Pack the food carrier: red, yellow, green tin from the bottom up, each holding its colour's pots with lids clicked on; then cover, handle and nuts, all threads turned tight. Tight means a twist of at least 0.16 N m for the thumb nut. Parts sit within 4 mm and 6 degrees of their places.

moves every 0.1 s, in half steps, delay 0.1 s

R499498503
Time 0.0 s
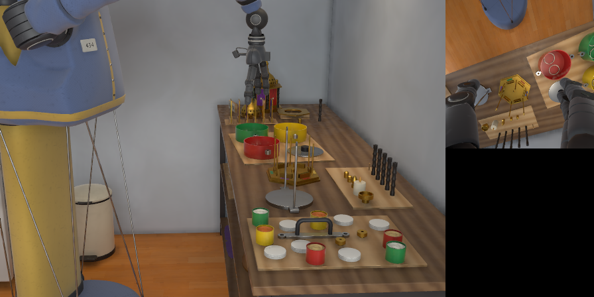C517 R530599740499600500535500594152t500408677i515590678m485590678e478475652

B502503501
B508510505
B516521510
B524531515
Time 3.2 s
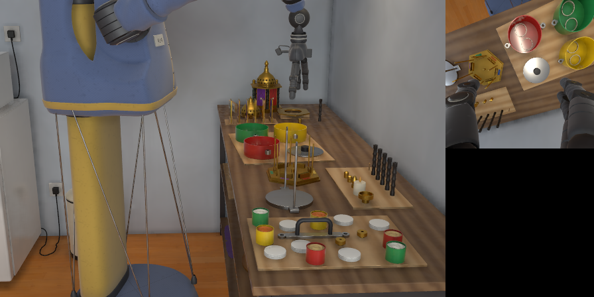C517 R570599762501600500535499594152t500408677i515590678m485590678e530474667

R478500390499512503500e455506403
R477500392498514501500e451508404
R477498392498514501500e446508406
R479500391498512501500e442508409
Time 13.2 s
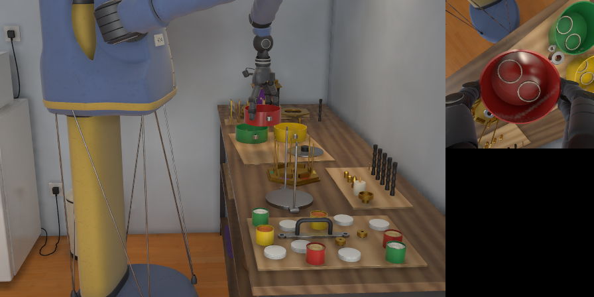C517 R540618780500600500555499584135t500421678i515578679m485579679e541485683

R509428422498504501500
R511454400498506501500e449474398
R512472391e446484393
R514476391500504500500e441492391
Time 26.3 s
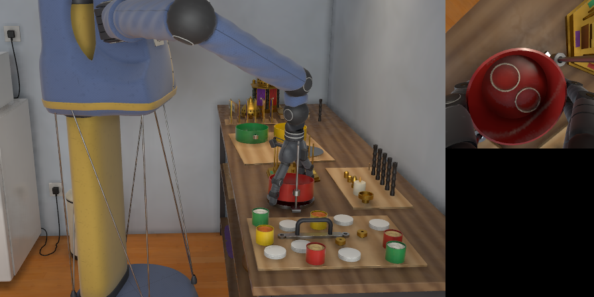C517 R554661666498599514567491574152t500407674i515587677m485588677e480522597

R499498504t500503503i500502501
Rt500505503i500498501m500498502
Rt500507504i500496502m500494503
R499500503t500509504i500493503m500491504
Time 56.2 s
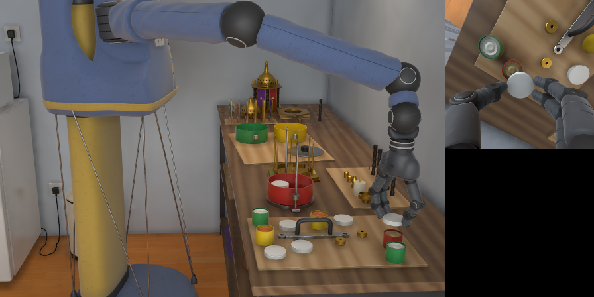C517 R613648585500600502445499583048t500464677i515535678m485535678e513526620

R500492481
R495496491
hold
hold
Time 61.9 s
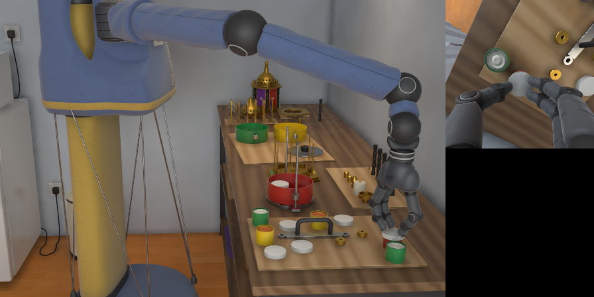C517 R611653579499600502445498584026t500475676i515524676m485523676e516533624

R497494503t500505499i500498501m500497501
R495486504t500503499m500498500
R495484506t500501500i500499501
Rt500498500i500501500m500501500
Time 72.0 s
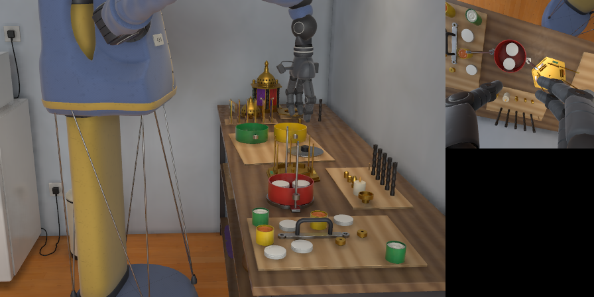C517 R562601681500600501478499598073t500451677i515547678m485547678e485487607

R505520610502518499500t500476500i500526500m500527500e570506551
R505518611502518499500t500474499i500522500m500525499e569508552
R504520612502516499500t500478500i500524500m500518501e570512558
R506520613502516499500t500487500m500511500e572514561
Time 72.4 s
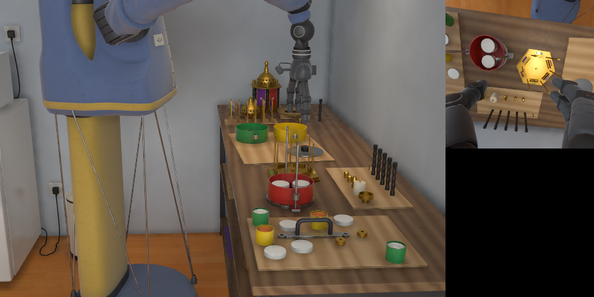C517 R564606707500600500493500600144t500416677i515582679m485582679e505486623

R505520611502518499500t500495501m500509500e568514565
R505518611502518499500t500495499
R505520610502516499500t500497499
R505520610500516500500
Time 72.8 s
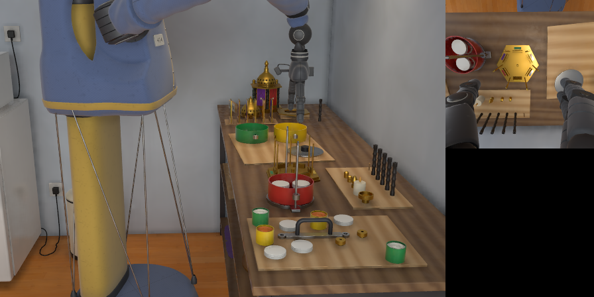C517 R566610727500600501504499600152t500408677i515591678m485590678e516488635

R505520611500518500500e563518581
R506518613502518499500e558516585
R505518611502516499500e553520584
R505520611502516499500e552526584
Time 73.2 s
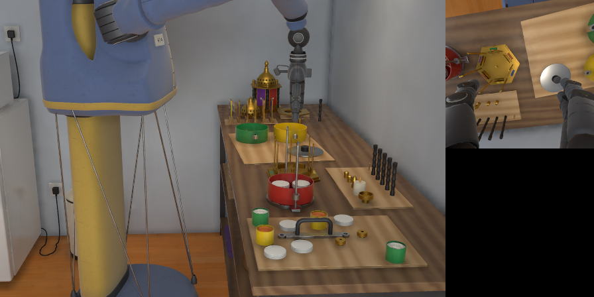C517 R568616753500600500519500598152t500408676i515591678m485591679e533492658

R505520611501518497500e549526589
R505520611501518497500e545528591
R505520611502518499500e541530592
R505520611502516499500
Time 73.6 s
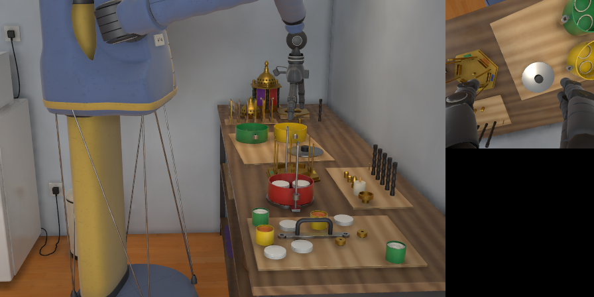C517 R570620773500600500530500595152t500408676i515591678m485591679e541495673

R505520610502516499500
R505520610499518498500e525506607
R505520611499518498500e518488618
R505518611501516497500e514500607
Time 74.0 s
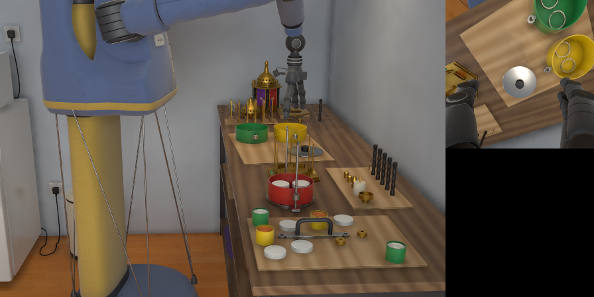C517 R572625799500600500543500590152t500408676i515591678m485591679e549498701

R505520610502516499500e515526600
R505520610502518499500e513536601
R505520611502518499500e508536600
R507524609501516497500
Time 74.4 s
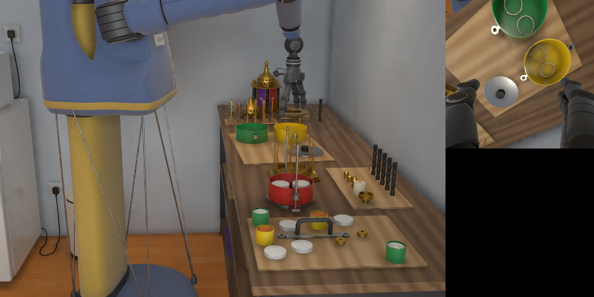C517 R573630822500600500555500584152t500408676i515591678m485591679e551504723

R504532599501516497500
R502546575501512497500
R501556544501506497500
R501548516e501534525
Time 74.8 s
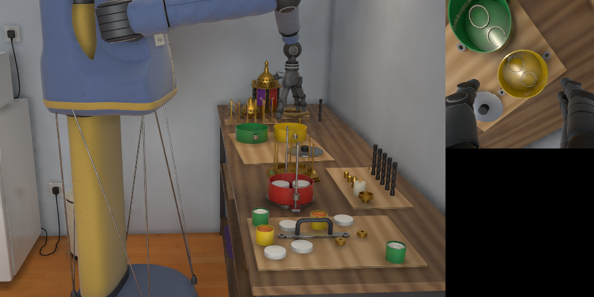C517 R574638838500600500561500579152t500408676i515591678m485591679e552511737

R499530504502502499500
R497512499
hold
hold
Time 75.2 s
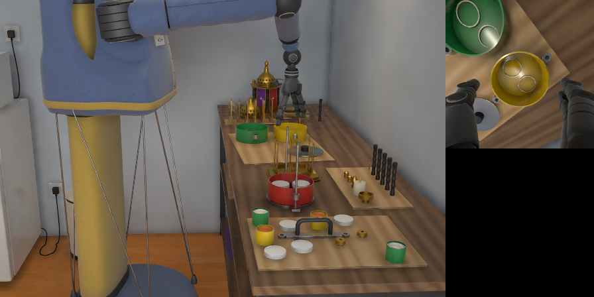C517 R574644839500600501562499578152t500408676i515591678m485591679e552516741

hold
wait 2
R499498498
R499498496
hold
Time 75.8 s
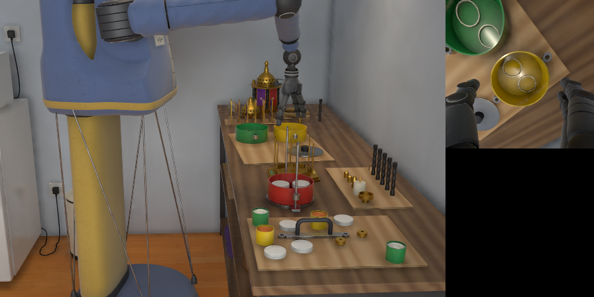C517 R575644839500600501562499578152t500408676i515591678m485591679e552516740

hold
hold
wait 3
R498518501
R499540503
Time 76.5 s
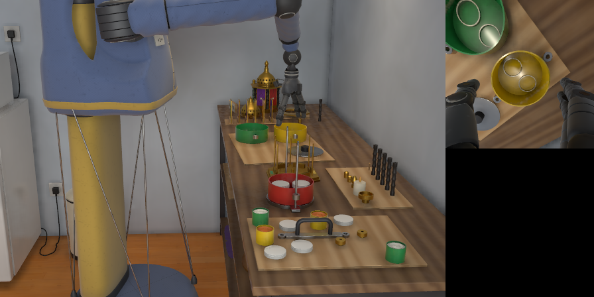C517 R575645838500600501562499578152t500408676i515591678m485591679e552517740

R499550503500498500500
R501546502
R500536500
R498524501
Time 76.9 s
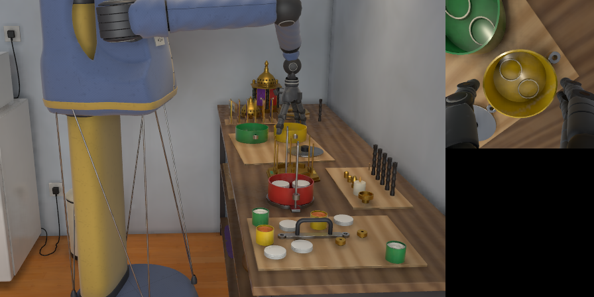C517 R575654839500600501562499579152t500408676i515591678m485591679e552523741

R496510501
hold
hold
hold
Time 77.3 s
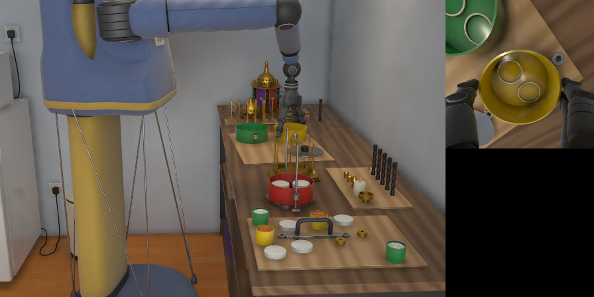C517 R575657839500600501562499579152t500408676i515591678m485591679e552525742

Rt500505500i500495499m500496499
Rt500513500i500488499m500488499
Rt500512500i500489499
Rt500510500i500489500m500489500
Rt500502500i500500501m500500501
Rt500508504i500492503m500492503
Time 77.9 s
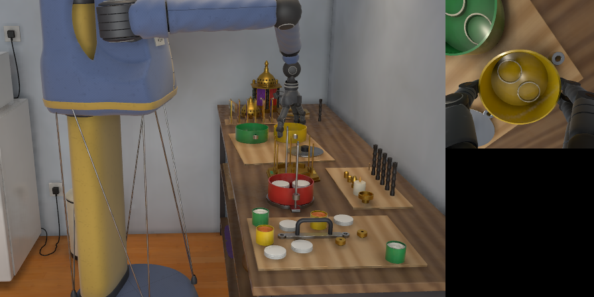C517 R575657839500600501562499579138t500419676i515579678m485579678e552525742

Rt500521506i500483504m500483504
Rt500530505i500475504m500474504
R500498500i500476503
R500486500t500530503i500474503m500474503e499486503
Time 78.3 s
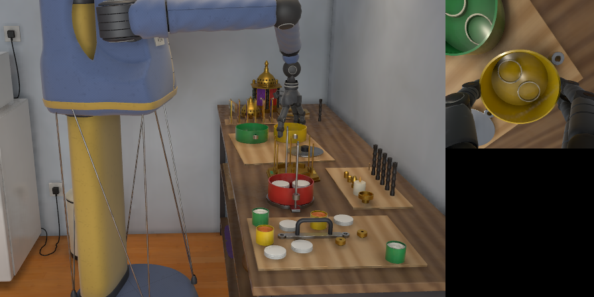C517 R575656839500600501562500579136t500420678i515578679m485579679e552525742

R498466501e499474496
R498436501
R496410499
R496390495
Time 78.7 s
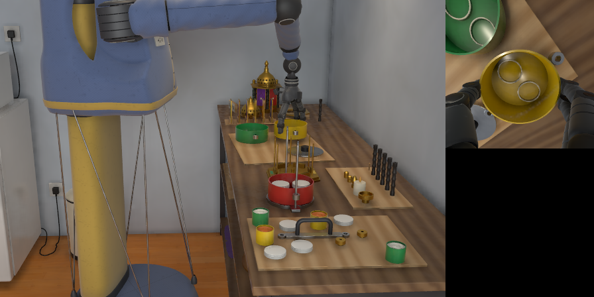C517 R575648839501600501562499579135t500421678i515578679m485579679e552517740

R495390485e494432475
R496404459e495434451
R493422429e497444430
R489446405498502501500e499462408
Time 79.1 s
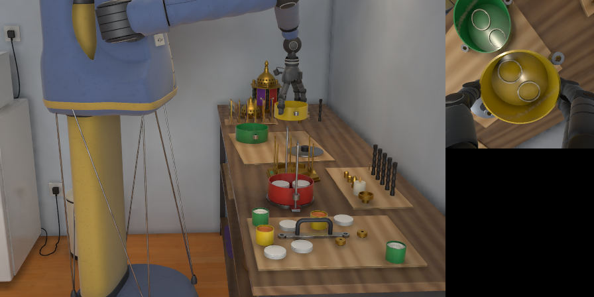C517 R574627833501600501562499579135t500421678i515578679m485579679e551503730

R488464395e498476398
R487474391e494480395
R489476390e490480394
R487476391e486482393
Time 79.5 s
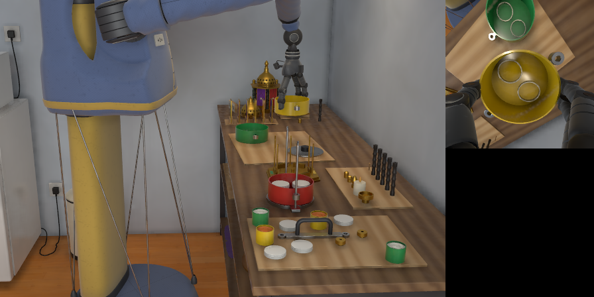C517 R572620811501600501562499578135t500421678i515578679m485579679e549497708

R487476391501502502500e481486393
R487474391e475482395
R487474391498502501500e472482398
R488476393e464460411
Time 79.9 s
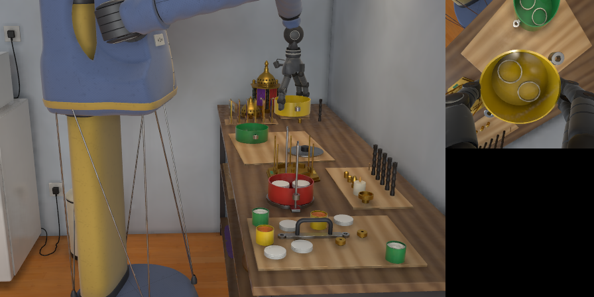C517 R569615788501600502563498578135t500421678i515578679m485579679e544493684

R488476395e455442418
R488474395e452454414
R488474395e452474408
R489474390499502503500e451486402
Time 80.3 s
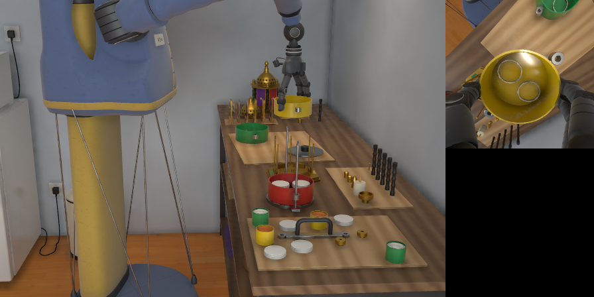C517 R567611768501600501563498578135t500421678i515578679m485579679e537485671

R487474391e447488403
R488474393498502501500e444490408
R488474395e439490412
R488474395e435492413
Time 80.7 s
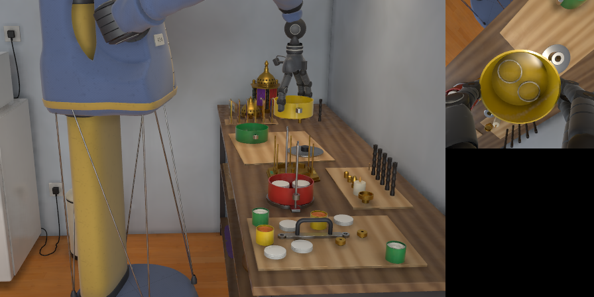C517 R565606744501600501564499577135t500421678i515578679m485579679e525481650

R488472395e431492413
R486474393498502501500e431496419
R488474393e429500421
R488474395e426500425
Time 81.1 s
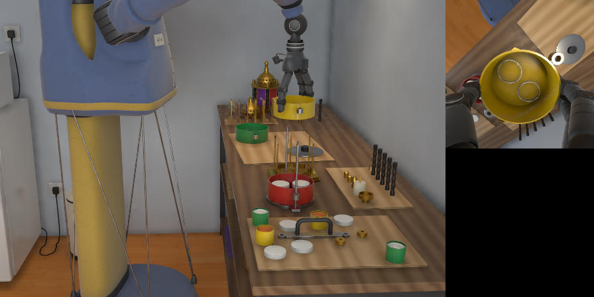C517 R562601718501600501565499576135t500421678i515578679m485579679e506480628

R488474395e424498430
R488474393498502501500e423502434
R488472393e423508436
R488472393e423508440
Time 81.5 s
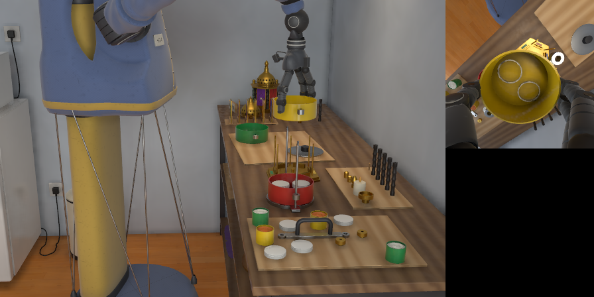C517 R560597698501600501565499576135t500421678i515578679m485579679e494479617

R488476395e427510447
R489484397498502501500e430516451
R489496403e438522456
R491522425e460528466
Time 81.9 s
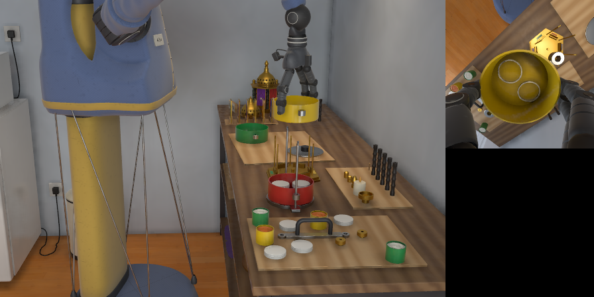C517 R557593673501600501566498575135t500421678i515578679m485579679e474483603

R495544458e485532479
R497544484e501528489
R499530496e502520493
R499510503
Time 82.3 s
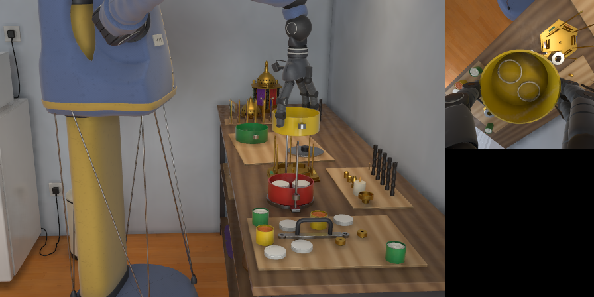C517 R556601664500600501566499575135t500421678i515578679m485579679e472487600

hold
hold
hold
hold
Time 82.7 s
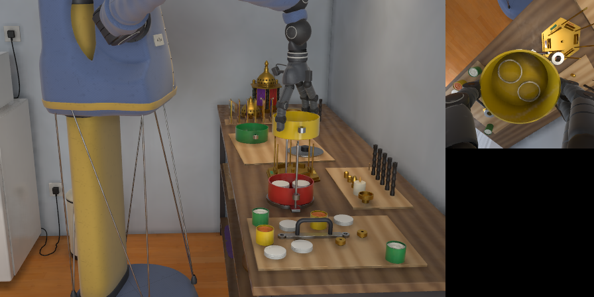C517 R556603664500600501566499575135t500421678i515578679m485579679e472488600

hold
R497494505
R498494507
hold
R499496504
